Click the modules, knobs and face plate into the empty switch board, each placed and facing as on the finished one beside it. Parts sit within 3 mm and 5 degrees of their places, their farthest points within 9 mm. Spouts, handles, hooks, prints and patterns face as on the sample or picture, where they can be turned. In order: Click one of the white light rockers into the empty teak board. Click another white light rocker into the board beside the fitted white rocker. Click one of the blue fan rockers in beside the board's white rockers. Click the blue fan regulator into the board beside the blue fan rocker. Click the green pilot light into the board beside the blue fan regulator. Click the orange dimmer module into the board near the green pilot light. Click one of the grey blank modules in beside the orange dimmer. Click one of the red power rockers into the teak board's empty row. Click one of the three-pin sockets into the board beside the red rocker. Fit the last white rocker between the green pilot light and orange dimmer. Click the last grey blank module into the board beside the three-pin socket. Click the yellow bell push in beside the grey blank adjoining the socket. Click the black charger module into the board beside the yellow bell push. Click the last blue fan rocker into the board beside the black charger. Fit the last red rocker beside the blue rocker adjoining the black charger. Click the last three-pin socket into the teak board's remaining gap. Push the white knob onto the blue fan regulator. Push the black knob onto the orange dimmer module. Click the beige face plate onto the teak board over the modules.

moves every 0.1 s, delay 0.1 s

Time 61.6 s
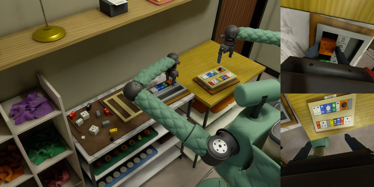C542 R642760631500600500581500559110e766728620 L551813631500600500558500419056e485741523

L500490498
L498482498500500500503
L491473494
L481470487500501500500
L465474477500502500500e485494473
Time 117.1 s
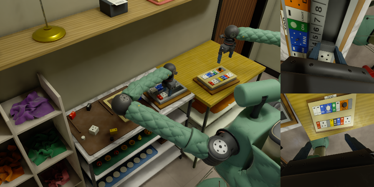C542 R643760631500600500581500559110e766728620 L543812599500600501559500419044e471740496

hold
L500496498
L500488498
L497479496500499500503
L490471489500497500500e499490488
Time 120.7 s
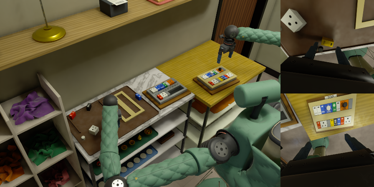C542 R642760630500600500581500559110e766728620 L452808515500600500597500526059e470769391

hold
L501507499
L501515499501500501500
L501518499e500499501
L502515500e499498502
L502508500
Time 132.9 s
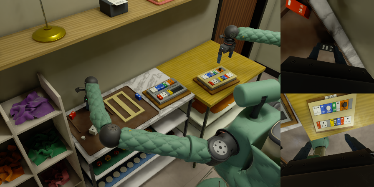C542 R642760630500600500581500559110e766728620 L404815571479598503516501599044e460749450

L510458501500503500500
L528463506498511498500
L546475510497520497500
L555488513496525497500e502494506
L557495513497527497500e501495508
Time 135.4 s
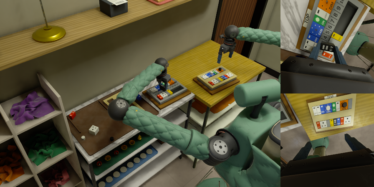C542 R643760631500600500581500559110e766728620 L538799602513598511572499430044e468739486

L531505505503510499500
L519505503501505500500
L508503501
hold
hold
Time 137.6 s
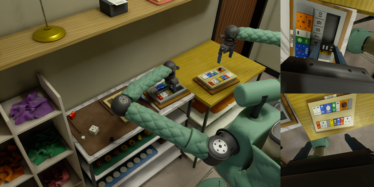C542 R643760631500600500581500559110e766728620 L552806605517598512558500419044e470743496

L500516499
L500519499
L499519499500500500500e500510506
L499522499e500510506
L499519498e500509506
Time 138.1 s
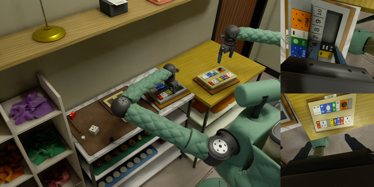C542 R643760630500600500581500559110e766728620 L552812605517598513559501419044e469746496

L499518498e500509506
L499510498e501505505
L499501498e502500504
L499500498
L499499498
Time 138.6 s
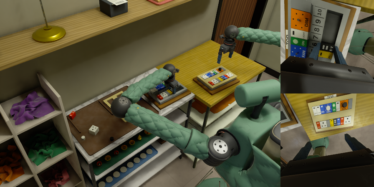C542 R642761631500600500581500559110e766728620 L552812605517598513559501419044e469745496

hold
hold
L499499498499500500512
hold
hold
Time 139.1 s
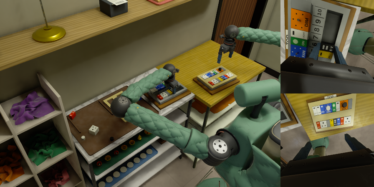C542 R643760631500600500581500559110e766728620 L552812605517598513559501419044e469745496

hold
L500498499
L501493499
L500487499500500501500
L499484498497500505500
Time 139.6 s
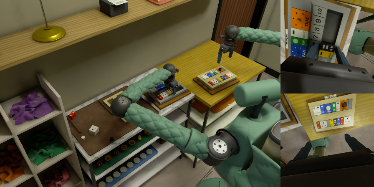C542 R642760631500600500581500559110e766728620 L552811605517598512559500419056e469745496

L498485497494500509500
L500490498492500511500
L501495500492500511500
L501498500495500507500
L500499499498500503500
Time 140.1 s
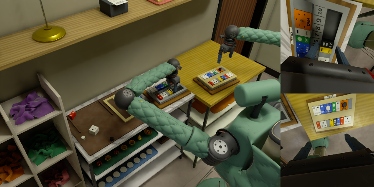C542 R643760631500600500581500559110e766728620 L552806605503600502559500419056e475736503

hold
L499499498500500500460
hold
hold
hold
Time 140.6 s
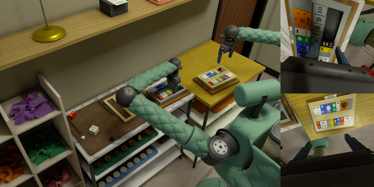C542 R642760630500600500581500559110e766728620 L551806605500600500559500419056e476735504

hold
L500498499
L500499499
L500503499
L500509498
L500512498
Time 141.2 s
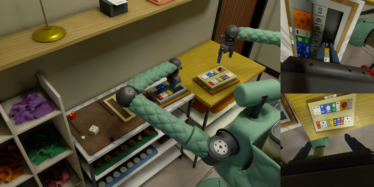C542 R643760631500600500581500559110e766728620 L552807605500600500559500419016e476735505

L500512499e501505506
L500513499e501505506
L500518499e499512507
L500522499e498515507
L500524499e499514507
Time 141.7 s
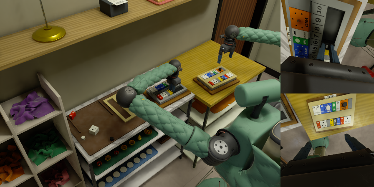C542 R643760630500600500581500559110e766727620 L552810605500600500559500419016e476736505

L499500500e501502503
hold
hold
R501496496
R501497496
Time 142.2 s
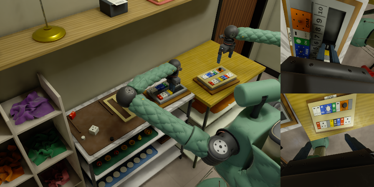C542 R642761631500600500581500559110e766728620 L551809606500600500559500419016e477736506

hold
L500497498
L500489498
L495480497500500500540
L481475495500499500540
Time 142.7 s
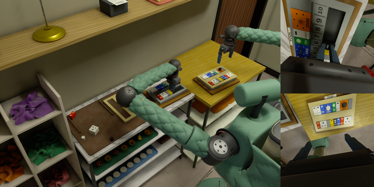C542 R642760631500600500581500559110e766728620 L551808606500600500559500419016e477735505

L464478493500499500540
L447486491500499500531e486505472
L438494490500498500500e484509468
L434498489e485511468
L434499489500498500500e486513470
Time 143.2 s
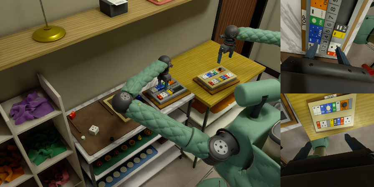C542 R642760630500600500581500559110e766727620 L531800603500600500560500420059e471735491

L436500490500498500500e488513474
L437504490500498501500e490513478
L445510490500498501500
L459514492
L474516495
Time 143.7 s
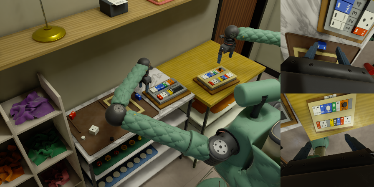C542 R643760631500600500581500559110e767728620 L498802598500600500563500422059e464741476

L488515498
L497508499
hold
hold
L500507498
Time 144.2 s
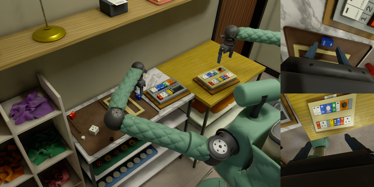C542 R642760631500600500581500559110e766728620 L490808597500600500563500423059e463745473

L500515499500499500500
L500518499
L500515499e500506506
L500509499
L500503499501500500460
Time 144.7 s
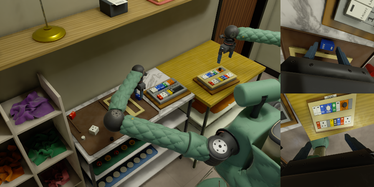C542 R642760631500600500581500559110e766728620 L490815597500600500564500423059e462748474

L500500499501500500460
L500499498500500500460
L500499499500500500490
L500497499500500500490
L500490499500500500490
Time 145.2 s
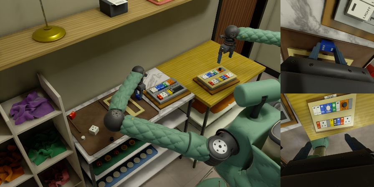C542 R643760631500600500581500559110e766728620 L491816597500600500564500423044e462748474

L500481499
L501470499500497500500
L504463499500492500500
L510469500500483500500e506484508
L516479501500474500500e506485510
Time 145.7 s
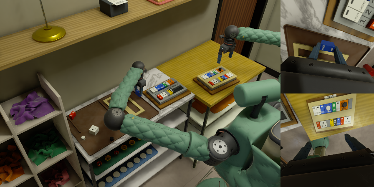C542 R643760631500600500581500559110e766728620 L491805597500600500568500427044e463744473

L521488503500469500500e506487513
L522492503500468500500
L523494503500468500500
L523495503500469500500
L524497503500468500500e507491515
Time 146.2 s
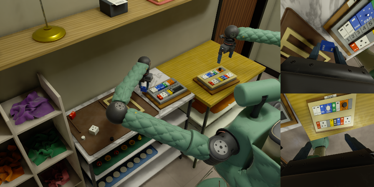C542 R643760631500600500581500559110e766728620 L502799599500600500596500472044e466736477

L524499502500468500500e508489515
L524499502500468500500e509488516
L523498503501468500500
L524499503501468500500
L523499503500469500500
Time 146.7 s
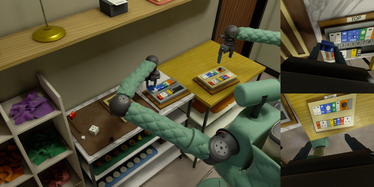C542 R643760631500600500581500559110e766728620 L514798601500600500595500530044e470729483

L523498503500469500500
L523498503500469500500e511488517
L523499502500468499500e512487517
L524498503500469499500
L524498503500468500500
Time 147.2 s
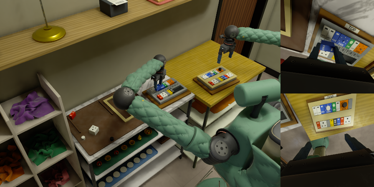C542 R643760631500600500581500559110e766728620 L527799603500600499563501577044e476722489

L523499503500468500500
L523499503500468500500
L523499503500469500500e515486518
L524499502500468500500e517484518
L523499502500469500500e517486517
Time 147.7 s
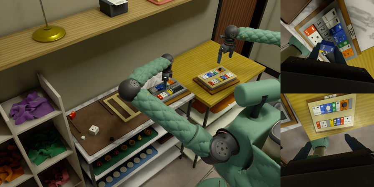C542 R643760631500600500581500559110e766727620 L540799606500600499510501600044e483714496

L523500503501469500500
L522500503501470500500
L520501502500473500500
L517502502500477500500
L514503501500484500500
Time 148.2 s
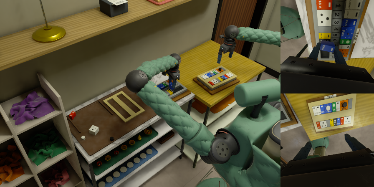C542 R643760631500600500581500559110e766727620 L552799608500600500456500590044e492705503

L512504500500490499500
L507503500500496499500
hold
hold
hold
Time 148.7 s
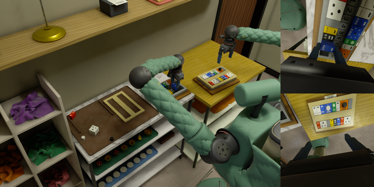C542 R642760631500600500581500559110e766727620 L557802609501600499441501581044e495703506

hold
L499500498501499501500
L499503498
L499505498
L499508498
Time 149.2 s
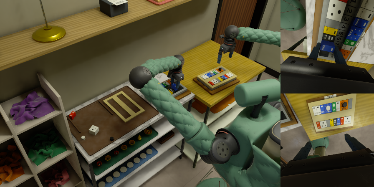C542 R643760631500600500581500559110e766727620 L556802609500600500441500580044e495703506

L499511498
L500513499
L500514498
L500515498
L500515498
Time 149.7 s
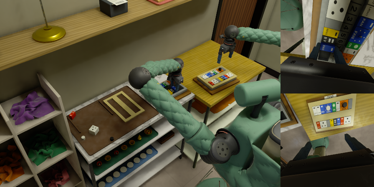C542 R643760631500600500581500559110e766727620 L556809609500600500441500581044e494706508

L499518498
L499519498
L499521498
hold
L499518498
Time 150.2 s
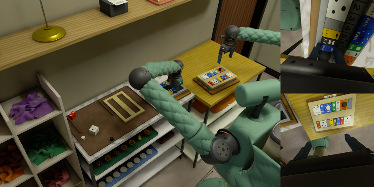C542 R643760630500600500581500559110e766727620 L556812609500600501441499581044e494707510

L499510498e503503508
L499502498e504499505
L500500498e502501505
L500499497
hold
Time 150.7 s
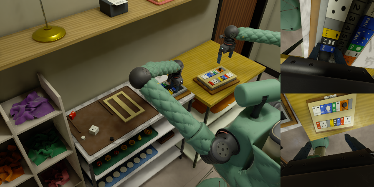C542 R642761631500600500581500559110e766727620 L556812609500600501441499581044e495706509

hold
L500499498499500501512
hold
hold
hold
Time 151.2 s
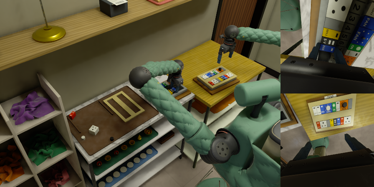C542 R643760631500600500581500559110e766727620 L556812609499600500441499581055e495706510

L499498498
L499490499
L498481498500500500503
L488472495500501500500
L475470490501503500500
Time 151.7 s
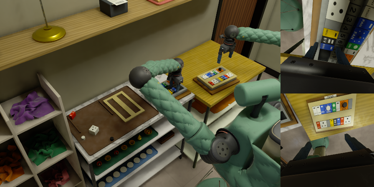C542 R642760631500600500581500559110e766727620 L556809608499600500441500581059e495705508

L458477484501506501500
L444488480501509502500
L437495479500510502500
L437498479500510502500e477516465
L438499479500511503500e479516466
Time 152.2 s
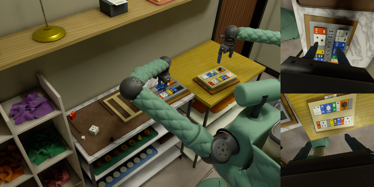C542 R642760630500600500581500559110e766727620 L533799601497600501451498587059e484707489

L439499478501511503500e480517466
L437499478501510503500e481518466
L436499477500510503500e483519468
L437499478500510503500e479532469
L438499479500510502500e480535471
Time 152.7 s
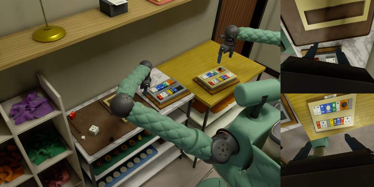C542 R643760630500600500581500559110e766728620 L496799588493600503471495596059e473715468

L436500478500511502500
L438498479500511503500
L438498478500510504500
L437498478500510503500e494514481
L439499479500510503500e495512485
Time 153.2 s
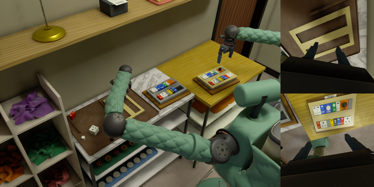C542 R642760630500600500581500559110e766728620 L462800577490599504491495599059e466729450

L438499479500510503500e496512487
L438499479499510503500e493523489
L437498478499510503500e492527491
L437499478499510503500e494520494
L439499479500510504500e497510497
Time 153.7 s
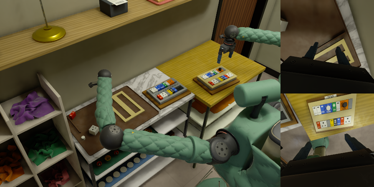C542 R642760630500600500581500559110e766728620 L428800566487599506510496599059e463739440

L440498480500511504500
L438498479499511504500
L439500480499510503500
L441502481499509503500e498506512
L449508483499508503500
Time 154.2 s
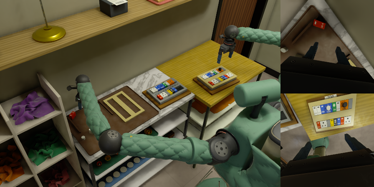C542 R642760630500600500581500559110e766728620 L395800555483598507529498596059e461745437

L461512487500506503500
L476515492500504502500
L490513497
L498508500
L501501500
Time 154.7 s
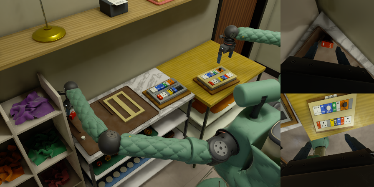C542 R642760630500600500581500559110e766728620 L379808550481598508537499593059e460749440

hold
hold
hold
L501498500
L501497501
L502497501
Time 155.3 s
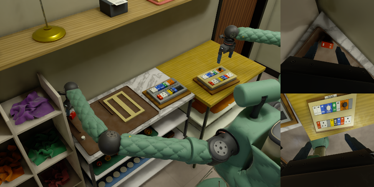C542 R642760630500600500581500559110e766728620 L379808550481598508536500593059e460749439

hold
hold
hold
L502506499
L502515499500500501500
L502518499
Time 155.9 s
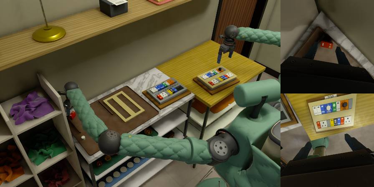C542 R642760630500600500581500559110e766728620 L379809550481598508536499593059e460749440

L502515500
L501508500
L501503500500501500460
L502499500500501500460
L502498499500500500460
